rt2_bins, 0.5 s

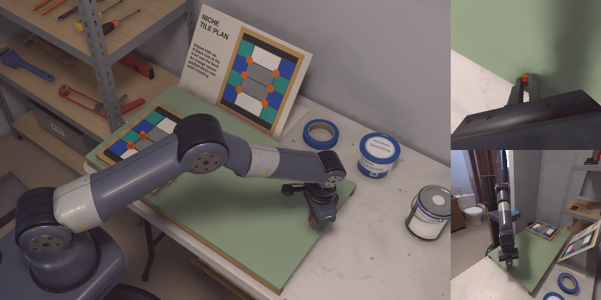R 547 -395 800, 0 0 -100, 62 78 0, 13. Base. Camera -158 -632 1917, 52 39 -76, 60 -80 0

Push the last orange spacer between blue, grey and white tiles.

0 128 133 147 128 128 130 239 128 128 128
